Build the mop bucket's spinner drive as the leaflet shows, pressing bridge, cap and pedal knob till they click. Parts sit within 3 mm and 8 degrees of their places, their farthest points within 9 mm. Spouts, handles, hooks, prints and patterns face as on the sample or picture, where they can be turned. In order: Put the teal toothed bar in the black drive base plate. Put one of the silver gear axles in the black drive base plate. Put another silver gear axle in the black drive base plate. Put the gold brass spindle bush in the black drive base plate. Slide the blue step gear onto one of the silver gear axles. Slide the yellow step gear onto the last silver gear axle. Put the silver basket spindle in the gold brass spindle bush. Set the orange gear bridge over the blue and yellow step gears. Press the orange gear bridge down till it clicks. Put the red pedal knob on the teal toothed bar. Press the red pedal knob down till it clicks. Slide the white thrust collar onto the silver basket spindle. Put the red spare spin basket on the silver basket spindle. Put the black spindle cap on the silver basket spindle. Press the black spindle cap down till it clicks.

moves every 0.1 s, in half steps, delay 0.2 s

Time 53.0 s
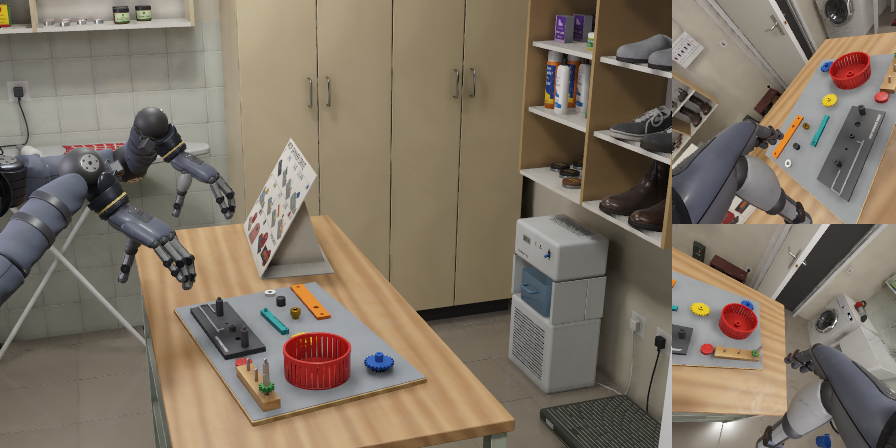C519 R422647586500600500599500489096t515488623i521606624m504606625r487607622l472604602e359638529 L426652692500600500401500511096t515512623i521394624m504394625r487393622l472396602e371641760

hold
B504500505
B514500519
L501502502 B528501538
R511504505 B539502554
B546503561
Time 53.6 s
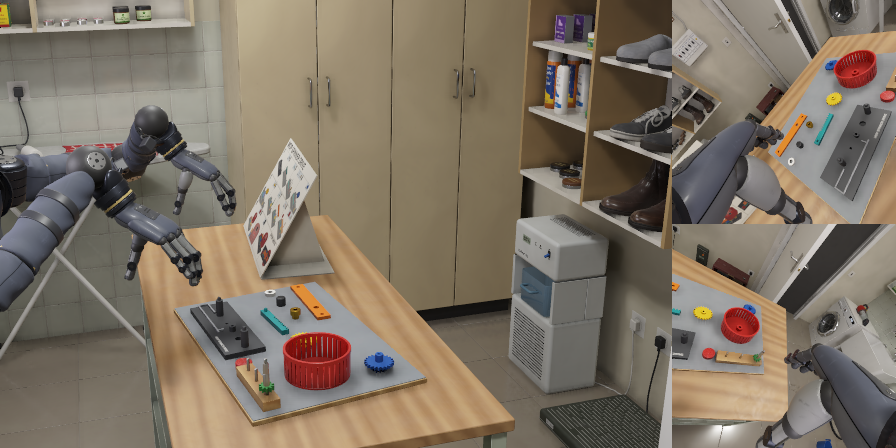C519 R429646592501600500600499495096t515488623i521606624m504606625r487607622l472604602e372638532 L427651698501600500400501505096t515512623i521394624m504394625r487393622l472396602e371641764

R506502506 L506504506 B547503561
R497498503 B543502556
B534501545
R493496496 B522501530
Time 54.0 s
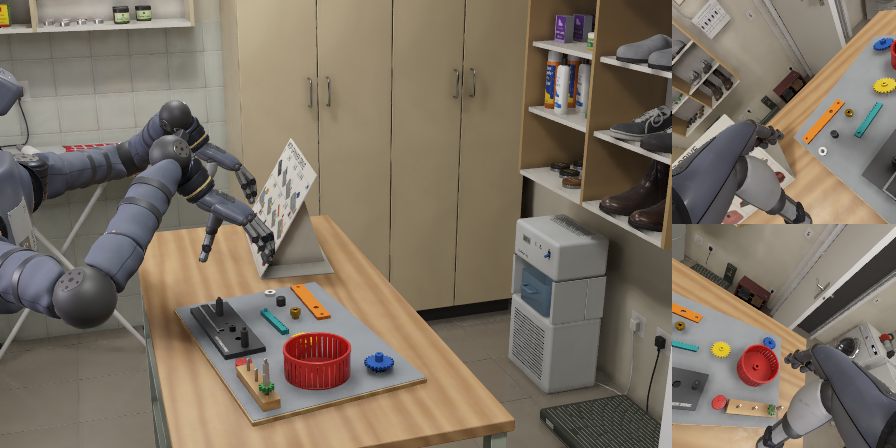C519 R459647620500600500599500513096t515488623i521606624m504606625r487607622l472604602e411638549 L437652724500600500401500487096t515512623i521394624m504394625r487393622l472396602e367641776

R494498494 L494496494
R492496493 L495496493
hold
R498498496
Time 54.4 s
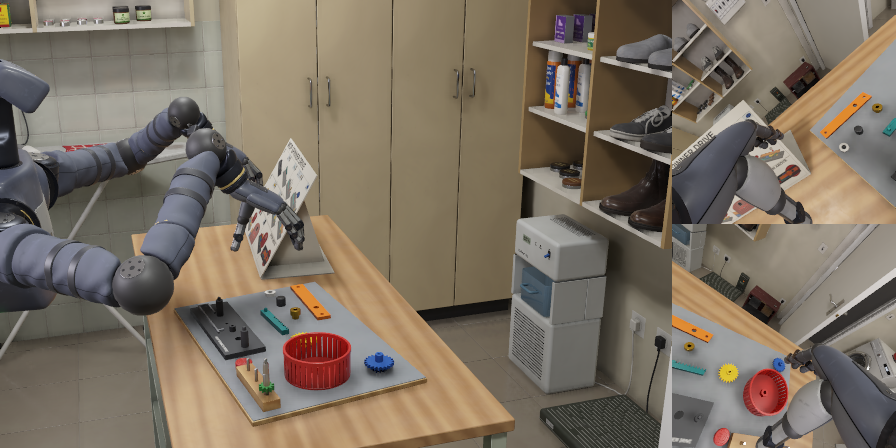C519 R465647628500600500598500518096t515488623i521606624m504606625r487607622l472604602e421638555 L438652730500600500402500482096t515512623i521394624m504394625r487393622l472396602e366641779

hold
hold
hold
hold
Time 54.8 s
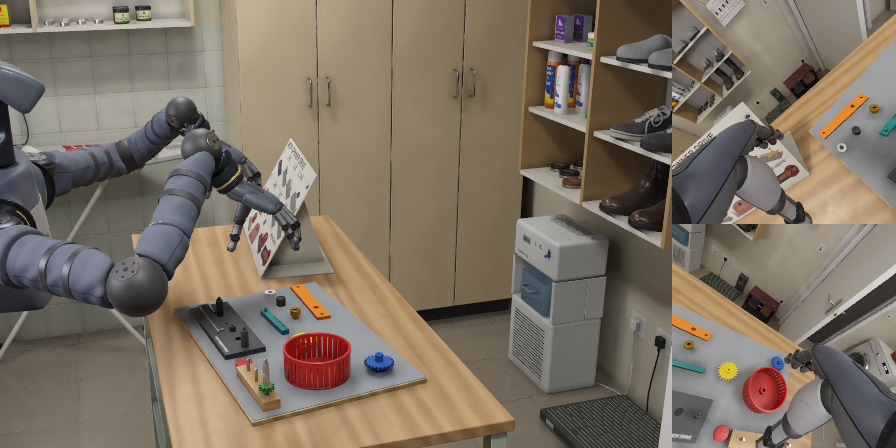C519 R465647628500600500598500518096t515488623i521606624m504606625r487607622l472604602e421638554 L438652730500600500402500482096t515512623i521394624m504394625r487393622l472396602e367641779

hold
hold
E497501
E479507
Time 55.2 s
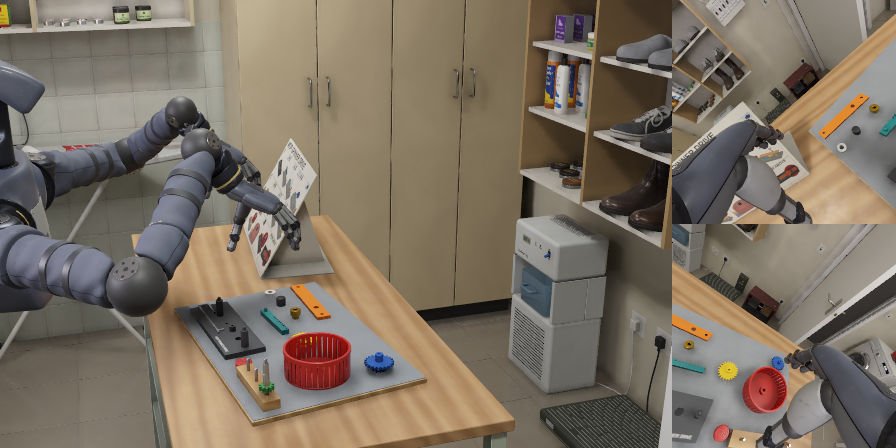C519 R464647627500600500598500518096t515488623i521606624m504606625r487607622l472604602e421638554 L438652730500600500402500482096t515512623i521394624m504394625r487393622l472396602e366641779

E450516
E423524
E411527
E422524
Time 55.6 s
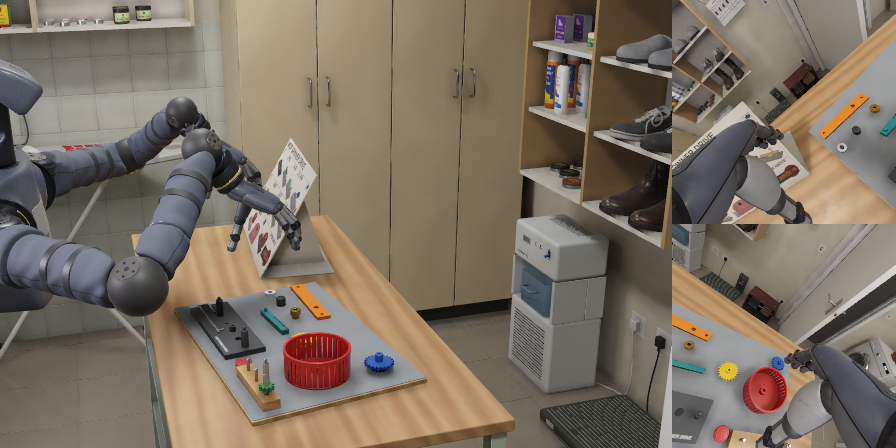C519 R464647627500600500598500518096t515488623i521606624m504606625r487607622l472604602e421638555 L438652730500600500402500482096t515512623i521394624m504394625r487393622l472396602e366641779

E450516
hold
hold
hold
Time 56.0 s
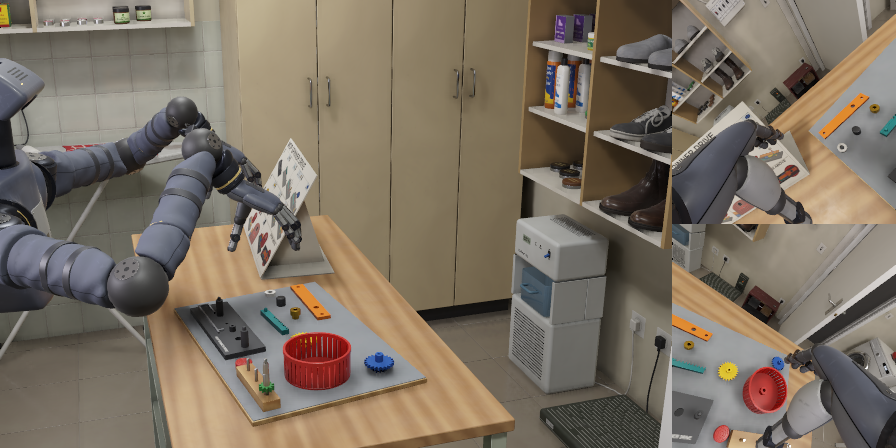C519 R464647627500600500598500518096t515488623i521606624m504606625r487607622l472604602e421638555 L438652730500600500402500482096t515512623i521394624m504394625r487393622l472396602e366641779

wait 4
R498502502
R496506506502498504500
R493510514506496506500e500502500
R490514519507496511500e500498500
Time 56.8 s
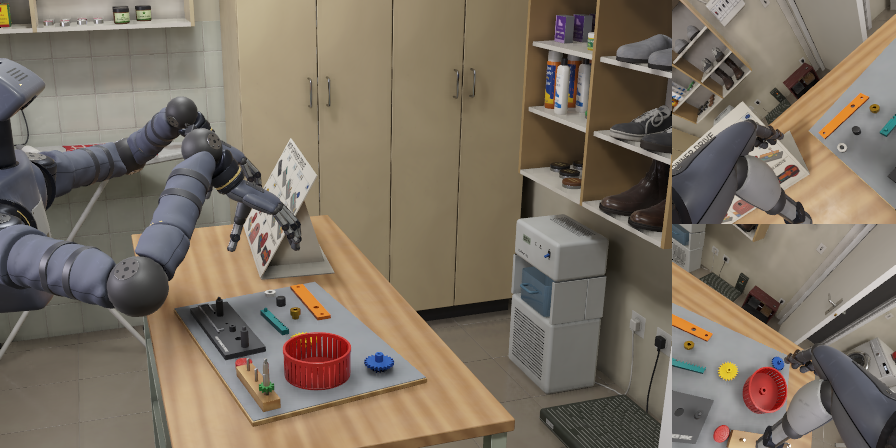C519 R464647628500600500598500519096t515488623i521606624m504606625r487607622l472604602e421638555 L438652730500600500402500482096t515512623i521394624m504394625r487393622l472396602e366641779

R486520525509494513500e500496500
R482524531513494517500e500498500
R477524536516494521500e502502504
R471526542518494525500e502502502
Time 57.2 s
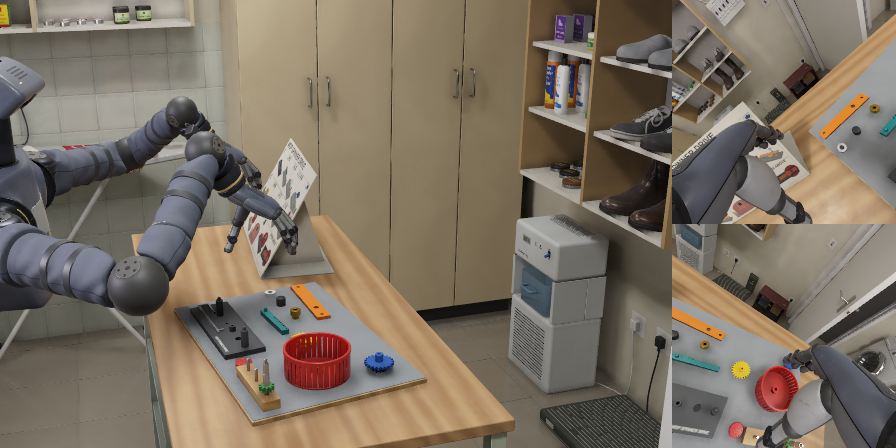C519 R461651633491599506597507523096t515488623i521606624m504606625r487607622l472604602e421638555 L438652730500600500402500482096t515512623i521394624m504394625r487393622l472396602e366641779

R464530545520494530500e500500498
R460526547523496534500e500500500
R456522551525498538500e500500500
R452522552527500542500e500502500
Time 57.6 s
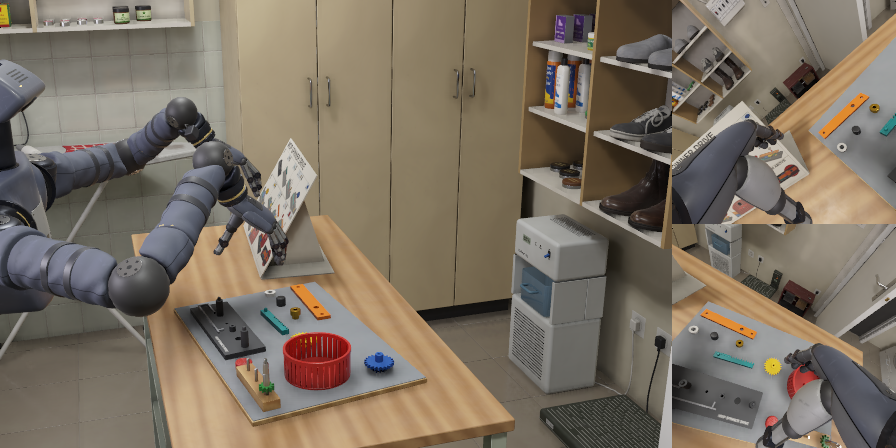C519 R454657643470594519593523529096t515488623i521606624m504606625r487607622l472604602e422638555 L438652730500600500402500482096t515512623i521394624m504394625r487393622l472396602e367642779

R452516554529504546500e500504500
R456508555530510550500e500504500
R458500555532514557500e500502500
R464492553531518561500e502500502
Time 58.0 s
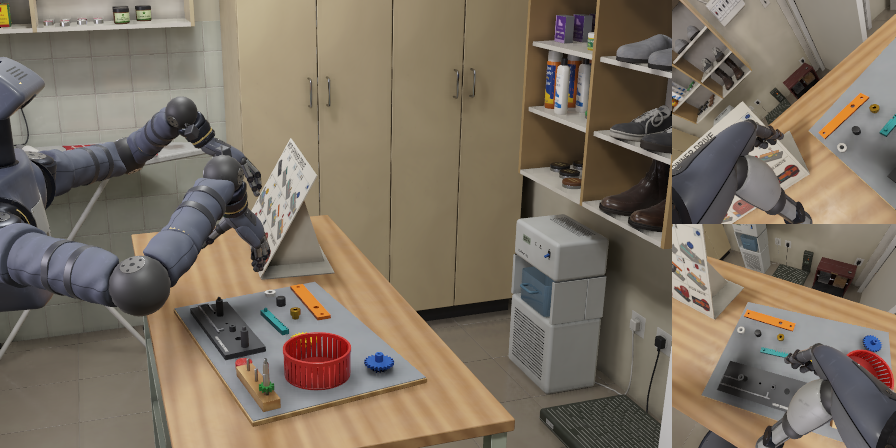C519 R442660655443573537582546535096t515488623i521606624m504606625r487607622l472604602e422638556 L438652730500600500402500482096t515512623i521394624m504394625r487393622l472396602e366641779

R476484550531524565500e502498502
R490478549531532569500e500500500
R508470551530540575500e500500500
R530462556530550585500e502506504
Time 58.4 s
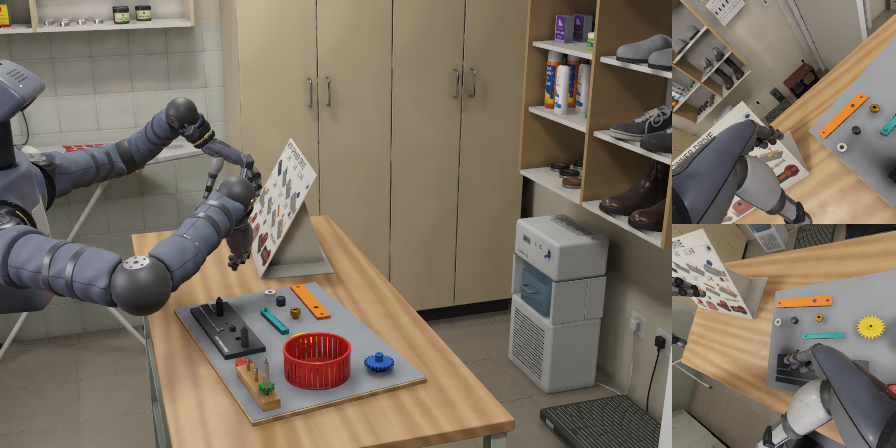C519 R435655669426523563556574538096t515488623i521606624m504606625r487607622l472604602e422638556 L438652730500600500402500482096t515512623i521394624m504394625r487393622l472396602e367642779

R552454558529562594500e505510510
R560450555527564596500
R561450545525558594500
R558452534527552590500
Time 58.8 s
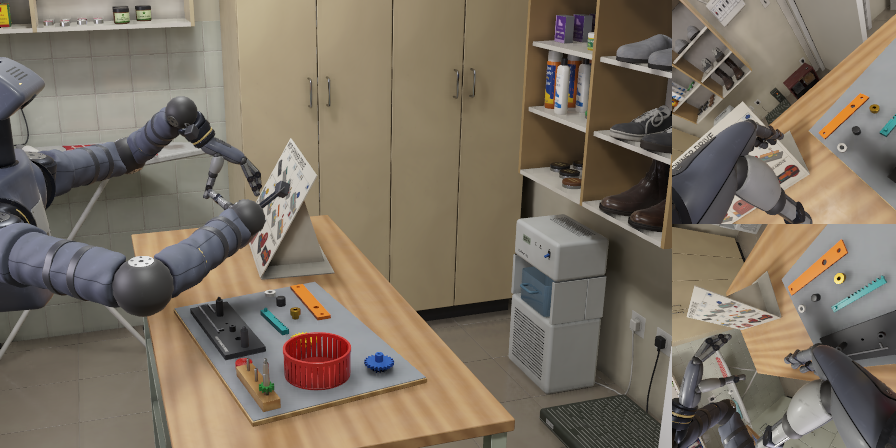C519 R444645681456472586521590539096t515488623i521606624m504606625r487607622l472604602e423640558 L438652730500600500402500482096t515512623i521394624m504394625r487393622l472396602e367642779

R556458524529546590500e505520514
R555466514531542593500e505518514
R556476506533538597500e503516510
R554486500535534599500
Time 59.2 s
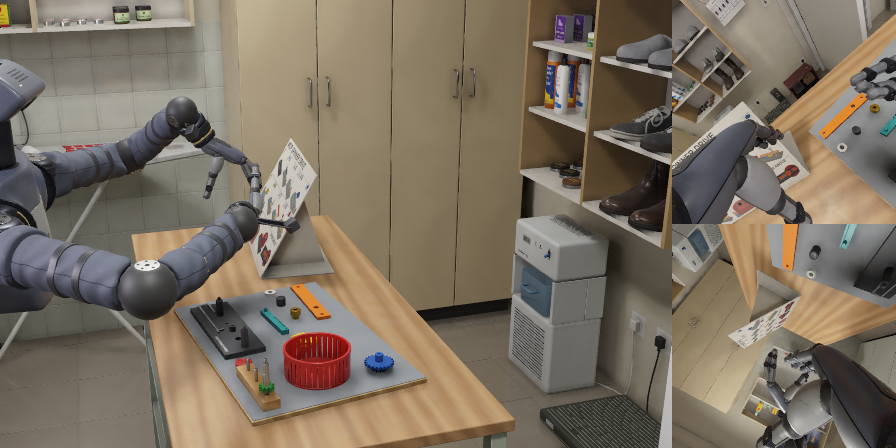C519 R459634688519446582477579558096t515488623i521606624m504606625r487607622l472604602e424643561 L438652730500600500402500482096t515512623i521394624m504394625r487393622l472396602e367641779

R550496498536532601500
R547506494538530601500e507506519
R543520491538530601500e507498517
R537532491538530603500e507498517
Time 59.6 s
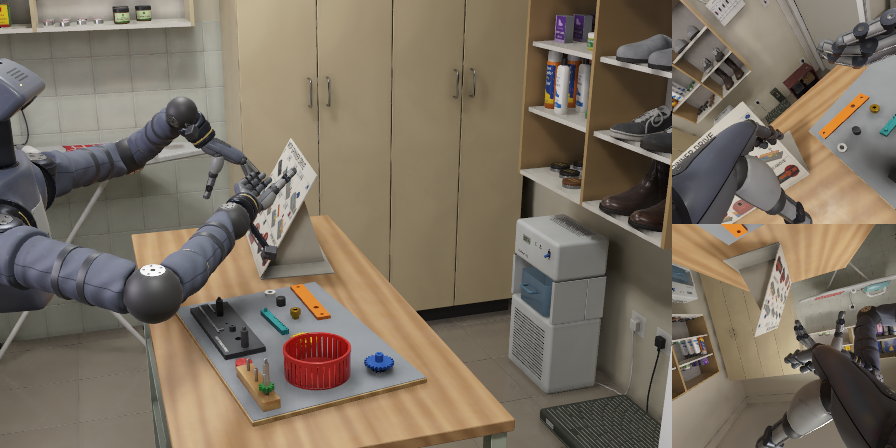C519 R474633687579470553452524584096t515488623i521606624m504606625r487607622l472604602e425645564 L438652730500600500402500482096t515512623i521394624m504394625r487393622l472396602e367641779

R529544490538532603500e508492521
R521556490536534603500e508488521
R511562491531534599500e509478519
R501564488523534590500e507476515
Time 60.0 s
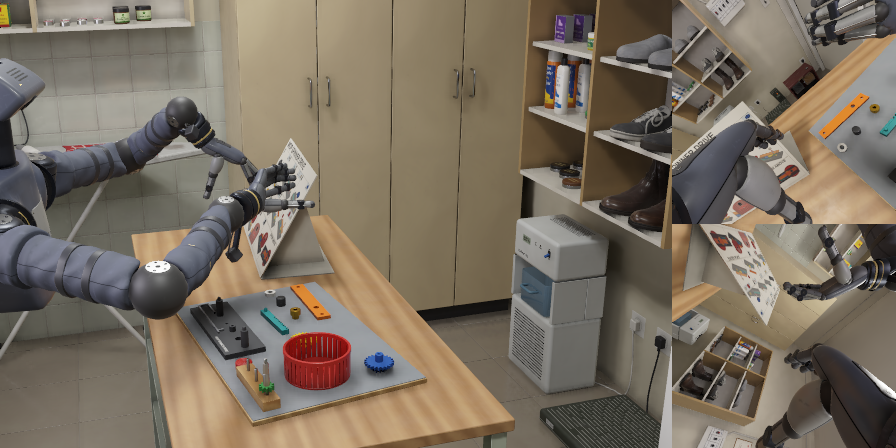C519 R481643684592520533472473592096t515488623i521606624m504606625r487607622l472604602e427643568 L438652730500600500402500482096t515512623i521394624m504394625r487393622l472396602e367641779

R493560487518534580500e507476517
R485558487514534573500e505482512
R479554484511534567500e505482514
R475550484509532561500e505478512
